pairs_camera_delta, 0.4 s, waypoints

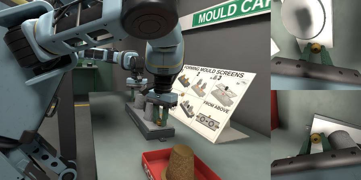R 95 123 612, -3 97 23, -71 -18 68, 28. L 5 55 889, -4 97 22, -99 -7 10, 28. Base. Camera 318, 4 -97 -23

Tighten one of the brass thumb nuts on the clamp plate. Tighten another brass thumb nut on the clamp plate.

R: position x=+0 y=+0 z=+1 rotation rx=-1.6 ry=+50.5 rz=+12.3 grip=-28 | L: position x=+0 y=+0 z=-1 rotation rx=-1.6 ry=+50.4 rz=+11.4 grip=-28 | base forward=+0 left=+0 turn_left=+0.0
